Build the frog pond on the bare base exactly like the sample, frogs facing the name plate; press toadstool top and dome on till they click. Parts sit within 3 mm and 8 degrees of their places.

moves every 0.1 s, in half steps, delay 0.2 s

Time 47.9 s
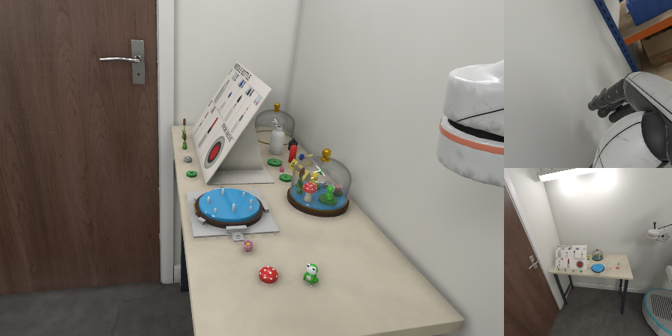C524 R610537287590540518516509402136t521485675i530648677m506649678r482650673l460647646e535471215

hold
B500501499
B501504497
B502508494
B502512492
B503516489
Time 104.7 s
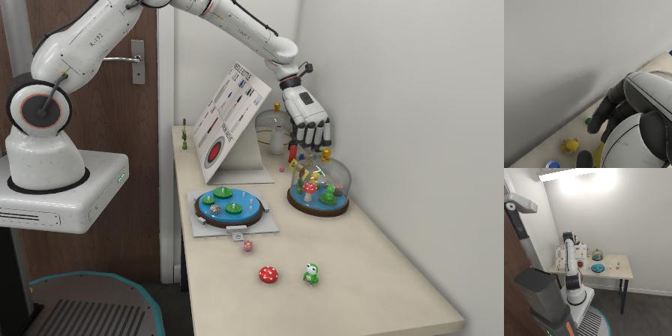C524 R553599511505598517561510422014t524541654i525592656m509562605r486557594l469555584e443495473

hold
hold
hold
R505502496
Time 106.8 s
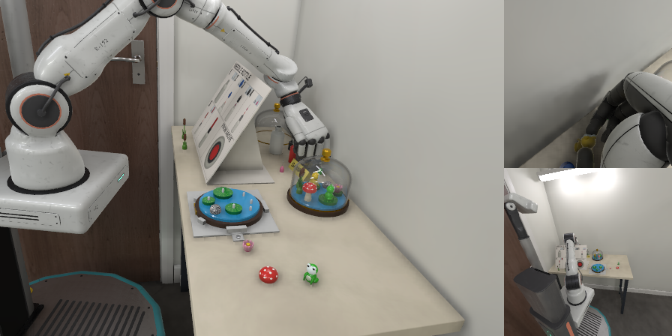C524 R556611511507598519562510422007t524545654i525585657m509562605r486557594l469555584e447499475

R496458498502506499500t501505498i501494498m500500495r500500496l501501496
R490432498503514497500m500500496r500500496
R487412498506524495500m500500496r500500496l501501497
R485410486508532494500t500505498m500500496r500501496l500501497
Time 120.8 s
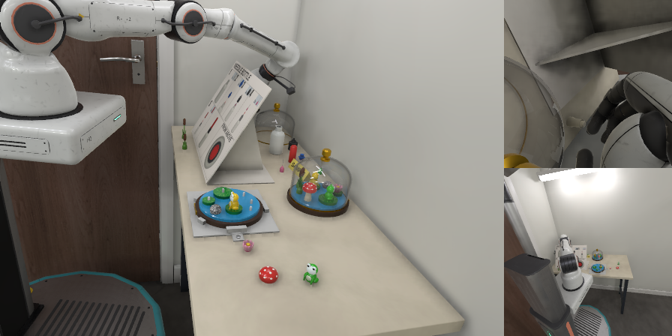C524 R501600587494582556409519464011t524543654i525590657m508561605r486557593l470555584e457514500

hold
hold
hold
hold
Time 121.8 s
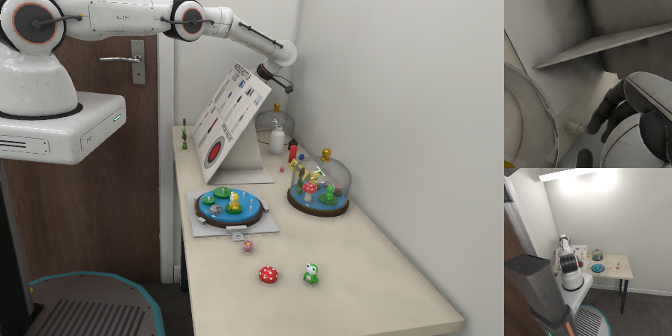C524 R498600586493585553410518460011t524543654i525590657m508561605r486557593l470555584e456513501

R479514494500502506500
R488524492501502504500
R493530495503502503500
R495528497
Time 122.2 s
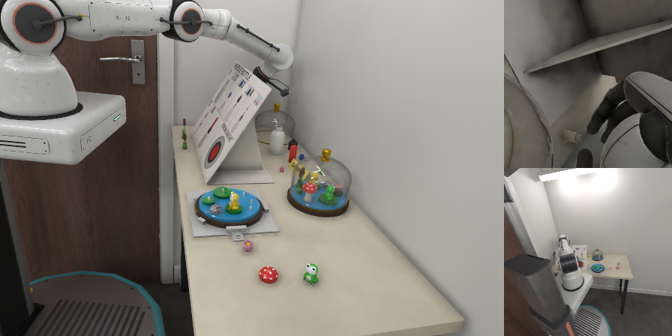C524 R494604585490585551409513460011t524543654i525590657m508561605r486557593l470555584e455513502

R496520498500500500500t500502500i500497500
R497510497t500505500i500495500
R497504497
Ri501495500
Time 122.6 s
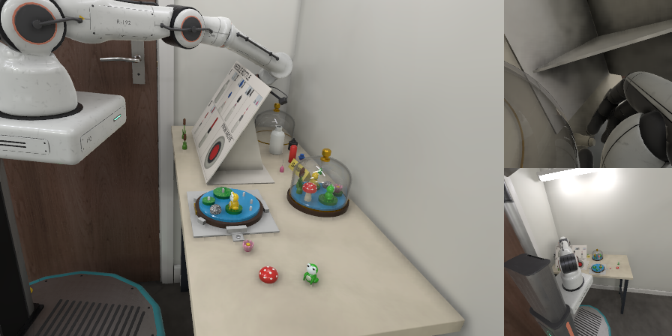C524 R493609585489585551409512460011t524543654i525590657m508561605r486557593l470555584e456518502

Rt500502501i501495500
Ri501495500
Rt500503500i500494500
Rt500504500i500498500
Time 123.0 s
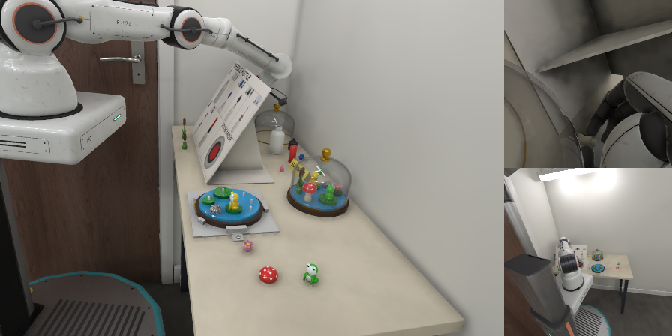C524 R493610585489585551409513460003t525548655i526584657m508561605r486557593l470555584e456518502

Rt500501498i500498498
Rt501503497i501496496m500500497r500500497l500501498
Rt501506496i501492495m501500495r500500496l501500496
R499494498i501493497r500500496l501501496
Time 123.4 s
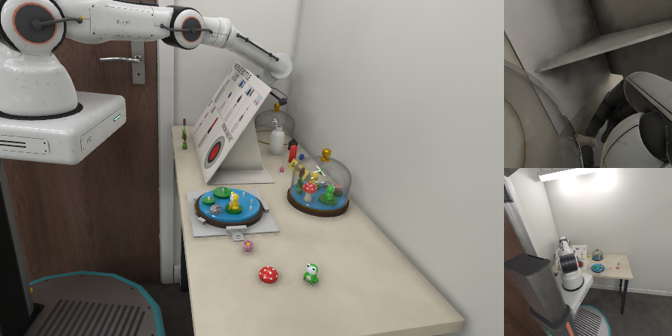C524 R493610585489585551409513460001t524549655i526582657m508561605r486557593l470555584e456518502

R504480499m500500495r500500496l501501496
R513462500500504497500m500500496r500500496l501501496
R530444501502508493500t501506498i501494497m500500496r500501496
R545430501502512490500i501493497m500500496r500501496l500501497
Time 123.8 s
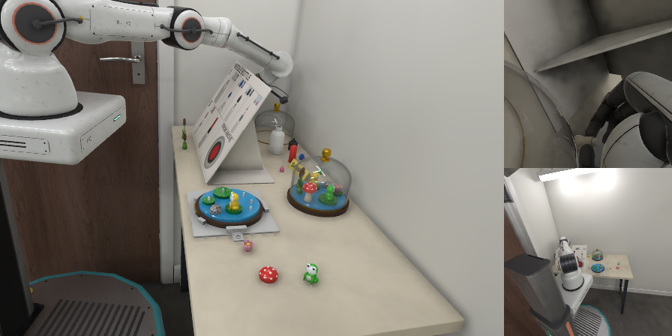C524 R494608585490585551409513461000t524550653i526580656m509562598r486557588l470557579e456518502

R560428496502514487500m500500496r500501496l500501497
R569424494504516486500m500500496r500501496l500501497
R567424483502516487500m500501496r500501496l500501497
R563422472500518487500
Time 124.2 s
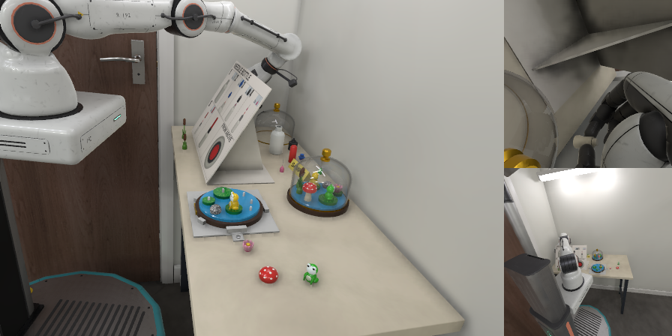C524 R507593586502585553407521470000t524550653i526580656m509562593r486558583l470558575e457510500

R555422456498518488500m500502498r499502498
R544426441497516490500
R537430426494514492500
R529434417493514495500
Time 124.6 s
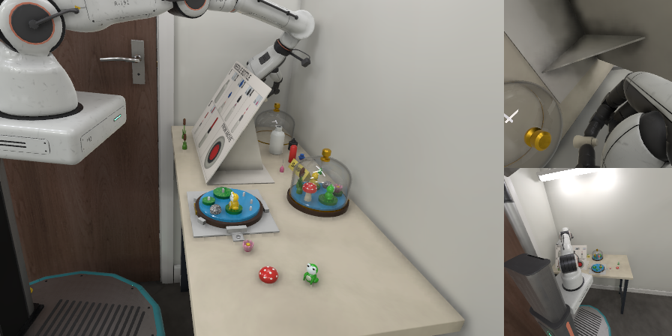C524 R520579580514584552406528480000t524550654i526580656m509563590r486559580l469559573e459498495

R521440411492512497500
R514448406490512498500
R510454404490512501500
R509454400490510503500
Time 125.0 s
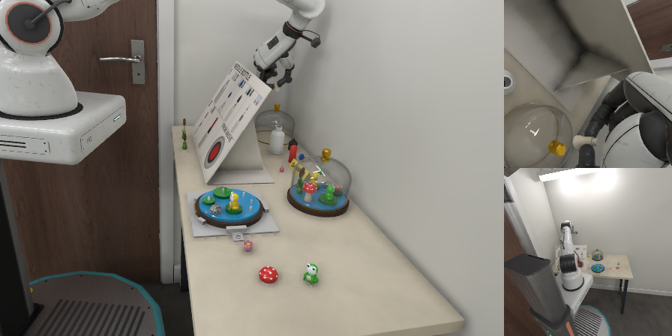C524 R528565563523585547406532489001t524550654i526580656m509564589r486560580l469559573e457478485

R506456400490510503500
R504460400490512503500
R502464401490512506500
R502464398490510506500
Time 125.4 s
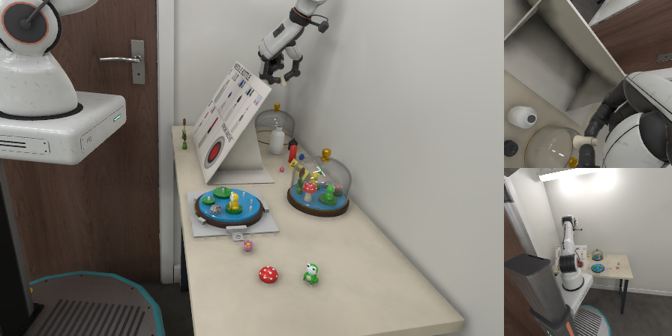C524 R531554539527588539405531496001t524550654i526580656m509564589r486560580l469559573e454465475

R499468398491510505500
R495470399492512506500
R493472396494512508500
R493474396494512508500
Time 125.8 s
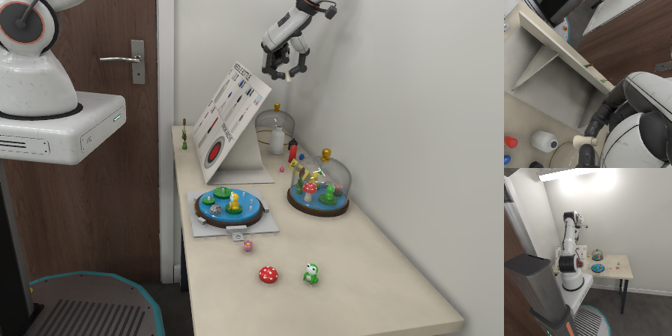C524 R531547516528591532404528503001t524550654i526580656m509564589r486560580l469559573e451456465

R490476393494512508500
R484480392495514510500
R480488393498514510500
R477496396499516508500
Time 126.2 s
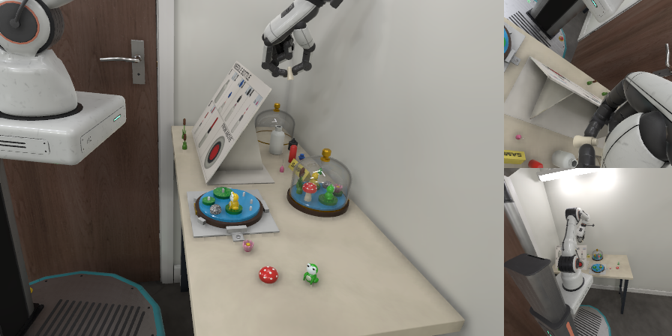C524 R530542496526592527404525510001t524550654i526580656m509564589r486560580l469559573e447450456

R474512396502518509500
R471526401504518507500
R469548411507518505500
R464566421508520503500
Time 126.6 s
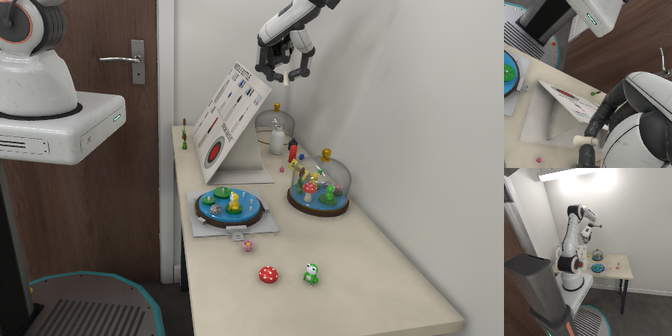C524 R525543471524594526405518524001t524550654i526580656m509564589r486560580l469559573e443446446

R465580435511520501500
R466586448513518500500
R464594455512518498500
R465596462510518497500
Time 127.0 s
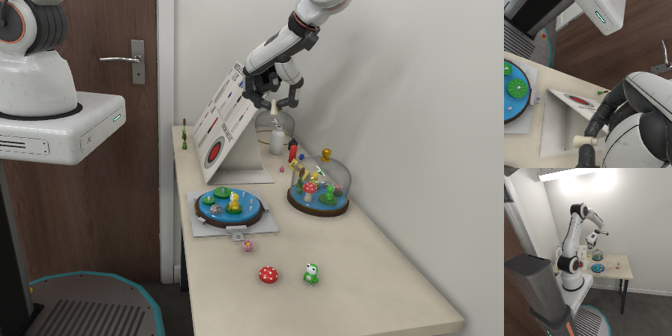C524 R518558455527592529409514539001t524550654i526580656m509564589r486560580l469559573e441444438

R464598467512518495500
R465598472512516495500
R468594475509514495500
R472586479506514495500
